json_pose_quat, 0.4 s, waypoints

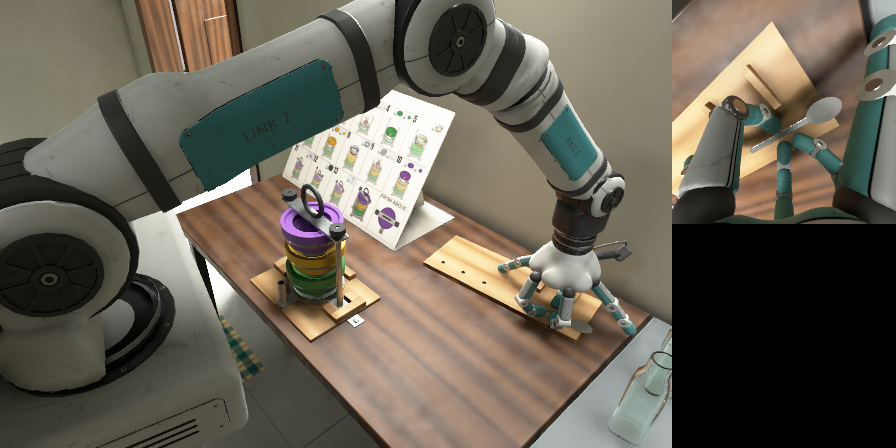R 715 5 769, 0 0 -100, -95 -31 0, 21, tips 0 -19 133, 113 -37 129, 11 15 132, -11 15 133, -113 -36 129. Base. Camera 133 -368 1384, 35 74 -57, 89 -45 -3
{"arm": {"position": [0.715, 0.005, 0.769], "rotation": [0.003, 0.810, -0.587, 0.000], "gripper": 0.021, "thumb": [0.000, -0.019, 0.133], "index": [0.113, -0.037, 0.129], "middle": [0.011, 0.015, 0.132], "ring": [-0.011, 0.015, 0.133], "little": [-0.113, -0.036, 0.129]}, "base": [0.000, 0.000, 0.000]}

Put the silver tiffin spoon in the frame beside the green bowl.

{"arm": {"position": [0.715, 0.004, 0.770], "rotation": [0.002, 0.810, -0.587, 0.001], "gripper": 0.014, "thumb": [0.000, -0.014, 0.132], "index": [0.112, -0.036, 0.130], "middle": [0.008, 0.011, 0.132], "ring": [-0.008, 0.011, 0.132], "little": [-0.112, -0.036, 0.129]}}
